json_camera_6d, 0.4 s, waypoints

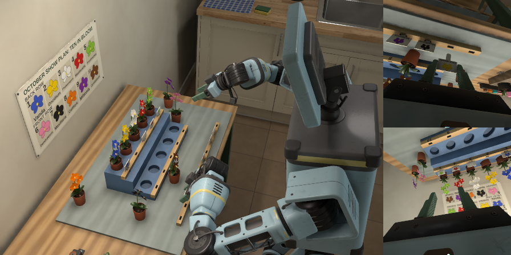R 27 -136 1643, -71 30 64, -36 62 -70, 53. L -24 254 1531, -51 53 68, -29 64 -71, 46. Base. Camera 2124, 2 -75 -66
{"right": {"position": [0.027, -0.136, 1.643], "rotation": [0.602, 0.728, 0.328, -0.364, 0.616, -0.698], "gripper": 0.053}, "left": {"position": [-0.024, 0.254, 1.531], "rotation": [0.813, 0.558, 0.168, -0.290, 0.637, -0.715], "gripper": 0.046}, "base": [0.000, 0.000, 0.000]}

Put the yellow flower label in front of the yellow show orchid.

{"right": {"position": [0.026, -0.136, 1.643], "rotation": [0.603, 0.728, 0.328, -0.365, 0.616, -0.698], "gripper": 0.053}, "left": {"position": [-0.077, 0.120, 1.475], "rotation": [0.814, 0.557, 0.166, -0.290, 0.636, -0.715], "gripper": 0.044}, "base": [0.000, 0.000, 0.000]}
